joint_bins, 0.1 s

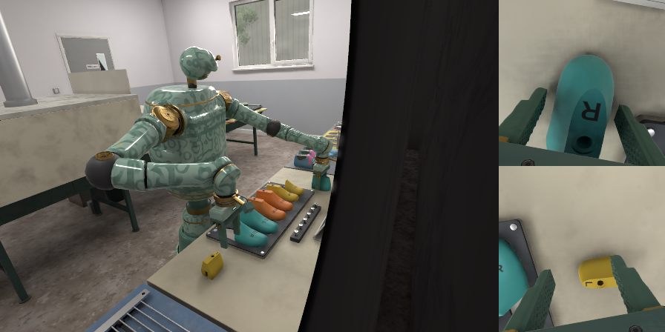R joints 48 81 -56 118 107 -98 -105, 365 -400 141, 1 0 -100, -16 -99 0, 60. L joints 61 26 -61 56 89 -99 38, 570 265 24, -1 0 -100, -28 -96 1, 73. Torso joints 363. Base. Camera 663 -981 625, -33 87 -37, 94 34 -6

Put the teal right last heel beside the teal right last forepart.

128 128 128 128 128 128 128 138 128 128 128 128 128 129 128 156 128 128 128 128
